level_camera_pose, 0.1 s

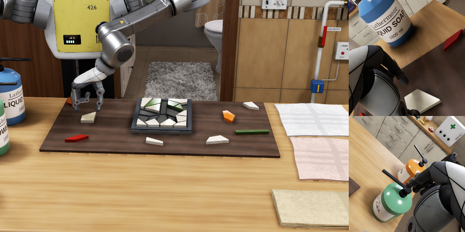R -525 412 1431, 0 100 0, 14 0 -99, 104, tips 9 -10 133, 25 112 135, 7 113 135, -11 113 131. L -271 677 1476, 0 100 0, 100 0 4, 31, tips 13 -18 134, 16 -83 136, 7 -47 80, -11 -44 71. Base. Camera 733, 1 43 90, 100 -1 0
R369603608500600500514500401104t500500500i500500500m500500500r500500500 L432669619500600500600500504031t500500500i500500500m500500500r500500500 B500500500

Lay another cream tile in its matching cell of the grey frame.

L432673619500600500600500506030
